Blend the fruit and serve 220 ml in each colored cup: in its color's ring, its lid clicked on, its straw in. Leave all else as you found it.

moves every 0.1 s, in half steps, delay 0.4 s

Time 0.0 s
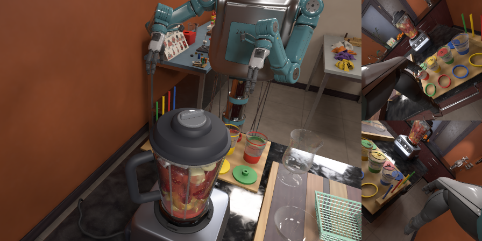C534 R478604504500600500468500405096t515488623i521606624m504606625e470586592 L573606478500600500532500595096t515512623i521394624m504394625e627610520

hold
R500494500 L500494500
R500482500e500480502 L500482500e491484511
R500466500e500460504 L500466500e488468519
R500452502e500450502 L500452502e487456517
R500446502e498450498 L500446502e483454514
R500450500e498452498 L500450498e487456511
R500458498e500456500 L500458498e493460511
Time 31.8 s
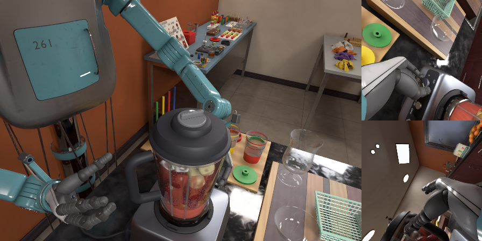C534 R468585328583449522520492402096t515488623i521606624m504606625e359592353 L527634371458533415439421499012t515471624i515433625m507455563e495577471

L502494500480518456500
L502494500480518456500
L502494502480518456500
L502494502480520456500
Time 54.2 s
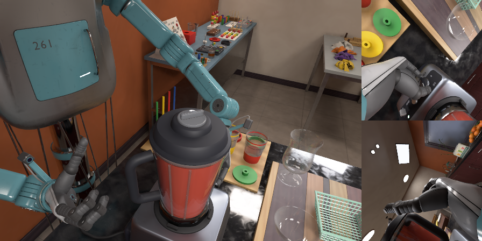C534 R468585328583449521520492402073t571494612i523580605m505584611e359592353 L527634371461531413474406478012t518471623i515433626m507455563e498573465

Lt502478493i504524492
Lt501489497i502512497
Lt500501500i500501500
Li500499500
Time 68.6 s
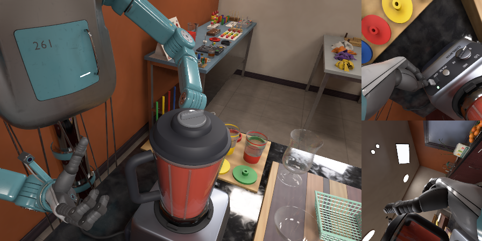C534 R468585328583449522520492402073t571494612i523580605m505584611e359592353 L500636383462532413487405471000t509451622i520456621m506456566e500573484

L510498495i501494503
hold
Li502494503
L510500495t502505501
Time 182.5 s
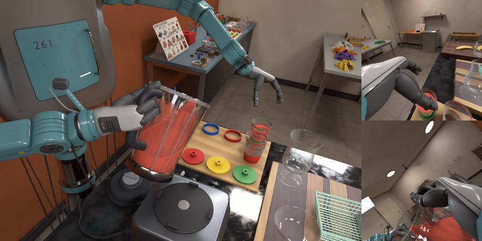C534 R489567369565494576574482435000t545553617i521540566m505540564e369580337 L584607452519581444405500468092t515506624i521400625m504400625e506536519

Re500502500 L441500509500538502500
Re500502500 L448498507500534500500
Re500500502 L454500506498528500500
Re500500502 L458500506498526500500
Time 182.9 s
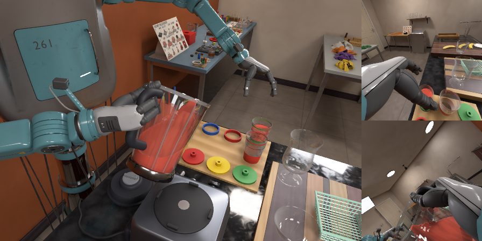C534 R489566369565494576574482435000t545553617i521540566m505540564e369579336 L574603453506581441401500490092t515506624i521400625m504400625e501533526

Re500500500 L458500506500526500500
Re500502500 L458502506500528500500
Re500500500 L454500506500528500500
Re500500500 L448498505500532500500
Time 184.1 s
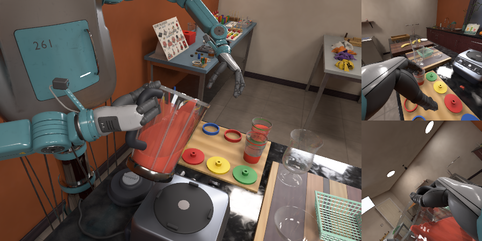C534 R489566369565494576574482435000t545553617i521540566m505540564e369579336 L539603458463580453421499561092t515506624i521400625m504400625e491530538

Re502500500 L438500507500538502500
Re500500500 L438500506500538500500
Re500502502 L440504503500538500500
Re500500502 L446518505500534500500
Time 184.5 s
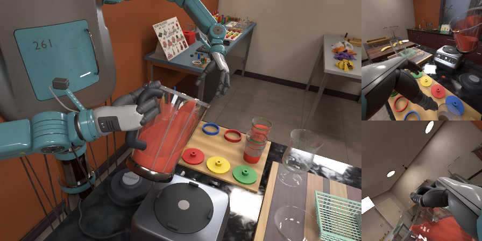C534 R489566369565494576574482435000t545553617i521540566m505540564e369579336 L527603459452579463438500579092t515506624i521400625m504400625e491530538

Re500500500 L456538504500528502500
Re502500500 L476570502
Re500502500 L494594503500504500500
Re500502500 L500592502e532534457
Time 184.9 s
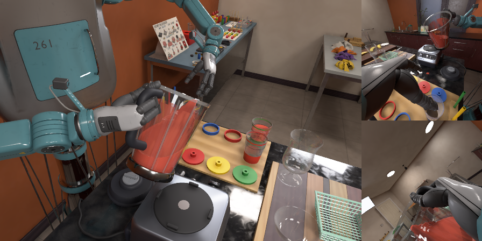C534 R488566369565494576574482435000t545553617i521540566m505540564e369579336 L513604461443579478463500593092t515506624i521400625m504400625e491530538

Re500500500 L500570502e519536470
Re500500500 L498538502
R498496500e500500500
Re500500502
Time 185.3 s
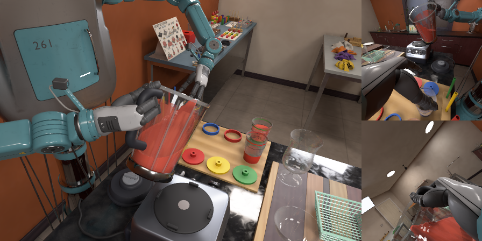C534 R489566369565494576574482435000t545553617i521540566m505540564e369579336 L508620461440579485475500597092t515506624i521400625m504400625e499535529

Re500500502
Re500500500
Re502500500
Re500500500
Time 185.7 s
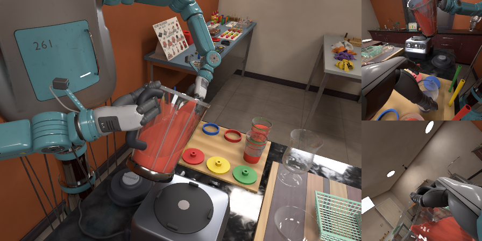C534 R489566369565494576574482435000t545553617i521540566m505540564e369579336 L508627462440579485475500597092t515506624i521400625m504400625e500538527

Re500502500
Re500502502
Re500500502
Re500500500
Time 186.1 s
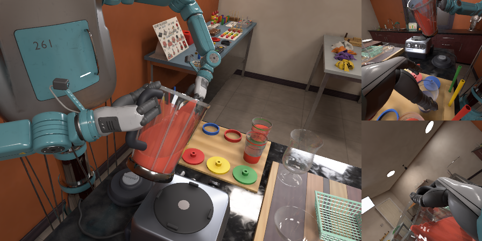C534 R489566369565494576574482435000t545553617i521540566m505540564e369579336 L508627462441579485475500597092t515506624i521400625m504400625e500538527

Re500500500
hold
hold
hold
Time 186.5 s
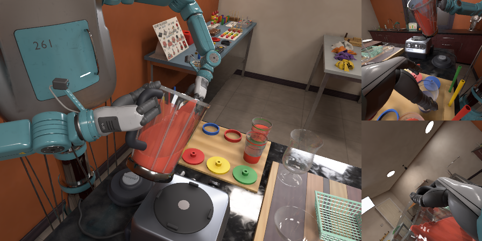C534 R489566369565494576574482435000t545553617i521540566m505540564e369579336 L508627462441579485475500597092t515506624i521400625m504400625e500538527

hold
hold
hold
hold
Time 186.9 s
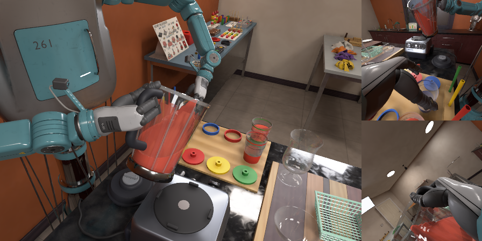C534 R489566369565494576574482435000t545553617i521540566m505540564e369579336 L508627462441579485475500597092t515506624i521400625m504400625e500538527

L498526502
L496550504
L496558502
L498550502
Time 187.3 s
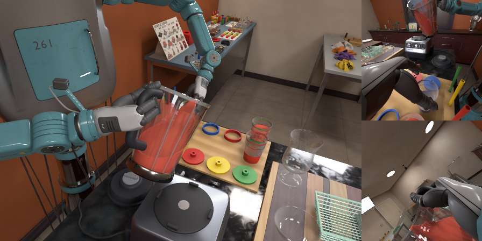C534 R489566369565494576574482435000t545553617i521540566m505540564e369579336 L508627462441579485475500597092t515506624i521400625m504400625e500538527

L500530502
hold
L498500500
hold
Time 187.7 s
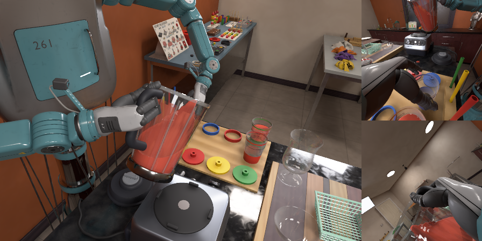C534 R489566369565494576574482435000t545553617i521540566m505540564e369579336 L507637462440579485475500597092t515506624i521400625m504400625e501546523

Lt501497500i500503500m500502500
Lt501491500i500509500m500508500
Lt500487500i500512500m500512500
Lt500487500i500512500m500512500
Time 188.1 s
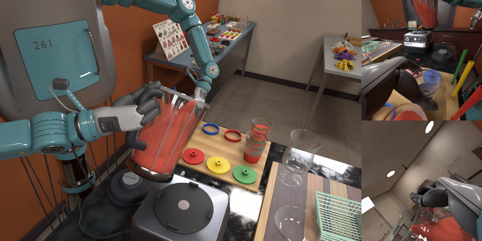C534 R489566369565494576574482435000t545553617i521540566m505540564e369579336 L508639462441579485475500597092t515506624i521400625m504400625e500548523

Lt500494500i500505500m500511500
Lt500499500i501500500m500505500
Lt500492500i500504500m500500499
Lt500484500i500509501m500501500
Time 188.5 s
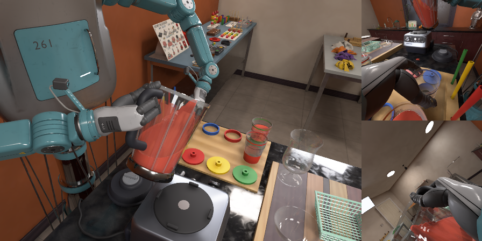C534 R489566369565494576574482435000t545553617i521540566m505540564e369579336 L507639462441579485475500597076t515498624i521408625m504407625e500547523

Lt501477499i499513500m500505499
hold
Li499514499m500507499
Lt501481499
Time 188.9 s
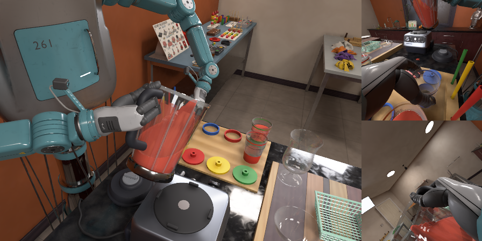C534 R489566369565494576574482435000t545553617i521540566m505540564e369579336 L507640462441579485475500597069t515496624i521411625m504413625e500547523

hold
hold
Le493510507
Le487516511
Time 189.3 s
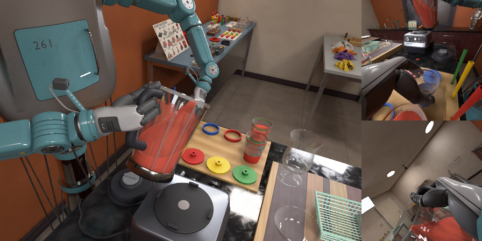C534 R489566369565494576574482435000t545553617i521540566m505540564e369579336 L507639462441579485475500597066t515493624i521412625m504412625e500547523

Le487516511
Le485518511
hold
Le487516509
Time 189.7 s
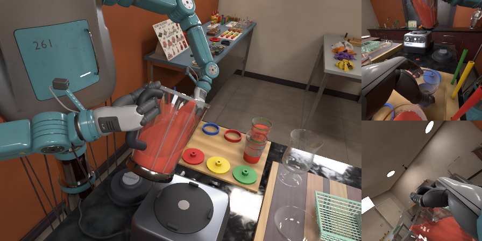C534 R489566369565494576574482435000t545553617i521540566m505540564e369579336 L507639462441579485475500597067t515493624i521412625m504412625e500548523

Le485520509
Le483522510
Le481520510
Le481522508
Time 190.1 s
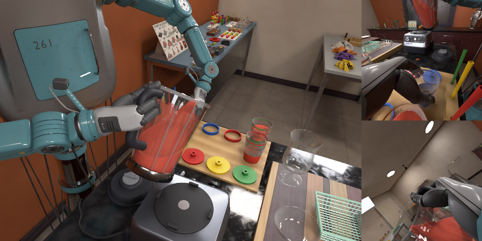C534 R489566369565494576574482435000t545553617i521540566m505540564e369579336 L508639462441579485475500597067t515493624i521412625m504412625e496552526

Le480524506
Le478526506
Le476528506
Le474532504
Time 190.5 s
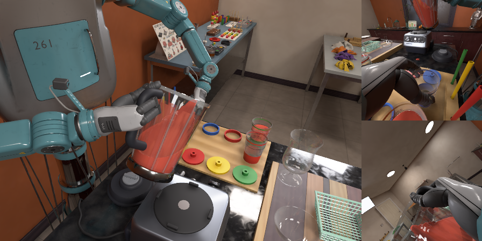C534 R489566369565494576574482435000t545553617i521540566m505540564e369579336 L507639462441579485475500597067t515493624i521412625m504412625e493555528

Le474534500
Le472536499
Le470538497
Le469542491
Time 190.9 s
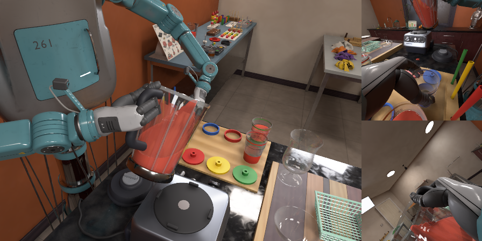C534 R489566369565494576574482435000t545553617i521540566m505540564e369578336 L507640462441579485475500597067t515493624i521412625m504412625e488561529

L498478500e478520502
L500446500
L502422496500498500500
L501414488498494500500
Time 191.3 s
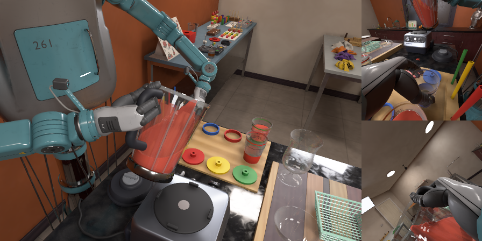C534 R489566369565494576574482435000t545553617i521540566m505540564e369578336 L507640462441579485475500597067t515493624i521412625m504412625e480571529

L499428470498484500500
L502456450500472500500
L504474435500466502500
L504478431498464500500
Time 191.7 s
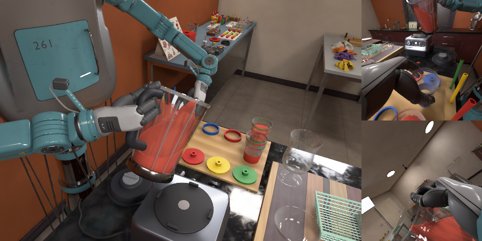C534 R489566369565494576574482435000t545553617i521540566m505540564e369579336 L508627461441579484474499597067t515493624i521412625m504412625e480564535

L504480431500464500500
L502480434500464500500
L504478433498462500500
L502478432498462500500
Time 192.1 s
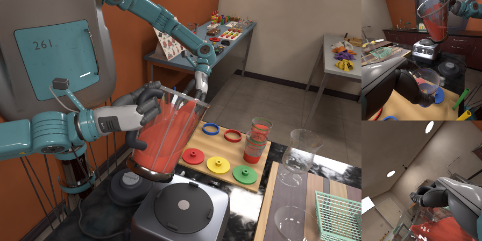C534 R489566369565494576574482435000t545553617i521540566m505540564e369579336 L509619451444579475458499591067t515493624i521412625m504412625e480562536

L502478432498464500500
L502478432498464500500
L504478431500462500500
L504478431500462500500
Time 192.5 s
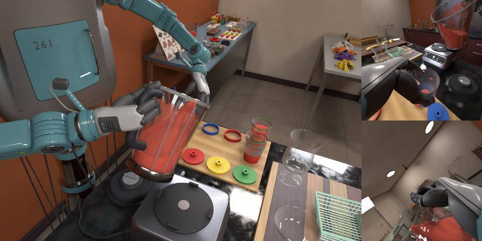C534 R489566369565494576574482435000t545553617i521540566m505540564e369579336 L510615436453579461435499576067t515493624i521412625m504412625e483560535

L506478431500462498500
L504480431500462498500
L504480435500464500500
L503480442500468500500
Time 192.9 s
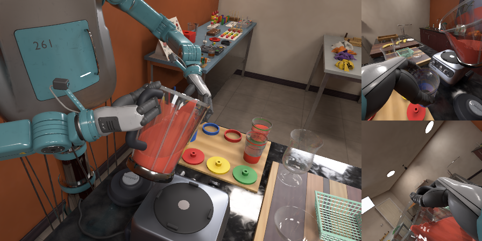C534 R489566369565494576574482435000t545553617i521540566m505540564e369579336 L511610420465579449417500556067t515493624i521412625m504412625e481572527

L502486460500478498500
L500494482
hold
L498498504
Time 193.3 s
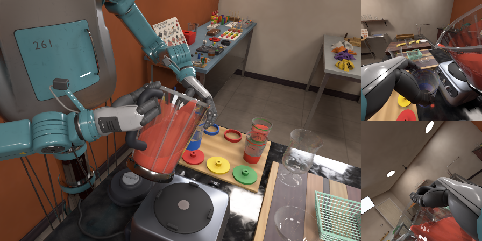C534 R489566369565494576574482435000t545553617i521540566m505540564e369579336 L513606405480579442405499531066t515493624i521412625m504412625e475589508

Lt502480499i499513500m501506500
hold
hold
hold
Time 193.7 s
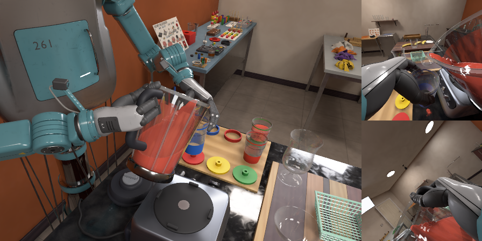C534 R489566369565494576574482435000t545553617i521540566m505540564e369579336 L513604399487579440402500522066t515493624i521412625m504412625e473593499

hold
hold
hold
hold
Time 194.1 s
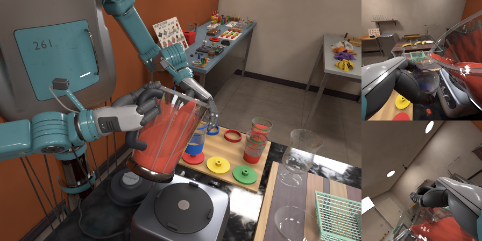C534 R489566369565494576574482435000t545553617i521540566m505540564e369579336 L513604400487579440402500522067t515493625i521412625m504412625e473592500

R500496500498500500500
R500494502496500502500
R503492506494500503500
R503492508492500503500
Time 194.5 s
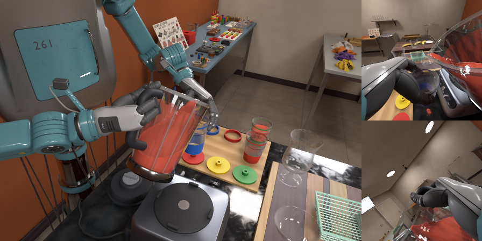C534 R489566369565494576574482435000t545553617i521540566m505540564e369579336 L513604400487579440402500522067t515493625i521412625m504412625e473592500

R503486510490498505500e507526536
R503486506489500507500e510532547
R504486504487502509500e514530547
R505490506485502511500e517520533
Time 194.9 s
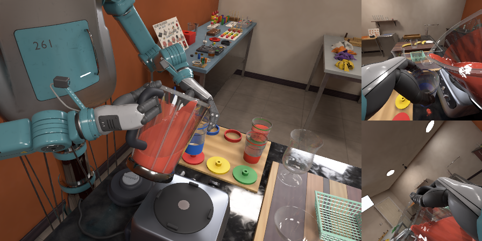C534 R489566370565496576574482436000t545553617i521540566m505540564e369584341 L513604400487579440402500522067t515493625i521412625m504412625e473592500

R507482509483500510500e522508518
R509482511481500512500e523502512
R509478513481500512500e527498506
R511480515479500514500e528496501
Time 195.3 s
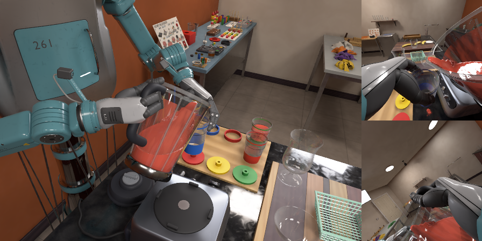C534 R490565372565507576575481437000t545553617i521540566m505540564e373591352 L513604400487579440402500522067t515493625i521412625m504412625e473592500

R512478517479500514500e532492497
R512476517479500514500e534488495
R512474517479500514500e536484493
R512474519479500514500e535482491
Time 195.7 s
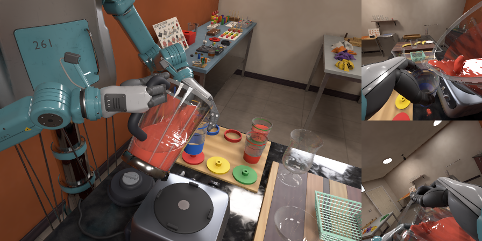C534 R492563374564519574577480439000t545553617i521540566m505540564e377591354 L513604400487579440402500522067t515493625i521412625m504412625e473592500

R510478519479500514500e533478483
R510480517481500512500e530474477
R509482513483500512500e528472473
R509482511483500512500e526472474
